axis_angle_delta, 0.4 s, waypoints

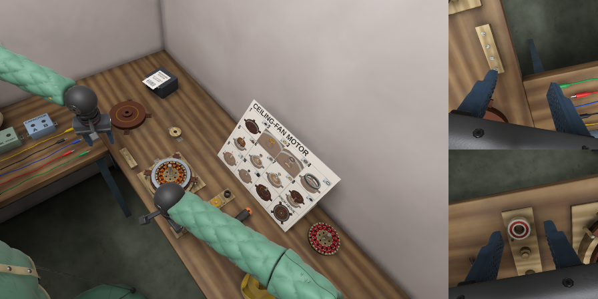R 492 71 897, 0 0 -100, -6 100 0, 51. L 428 452 978, 0 0 -100, -90 43 0, 62. Base. Camera 370 -218 1801, 41 40 -82, 79 -60 10

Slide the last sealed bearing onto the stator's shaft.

right position: 1.4 -1.0 -4.0; rotation: -0.04 -0.12 -0.99 2.8
left position: 0.0 0.0 0.0
base: 0.0 0.0 0.0
